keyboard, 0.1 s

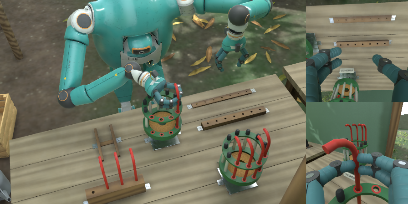R 58 1000 860, 76 8 -65, -65 1 -76, 3, tips 0 -11 129, 12 8 131, -12 9 131. L 269 981 1027, 0 100 0, 98 0 20, 56, tips 0 37 146, 12 -36 146, -12 -36 147. Base. Camera 1273, -3 76 65, 100 4 0

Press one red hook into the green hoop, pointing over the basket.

R> f3 x3
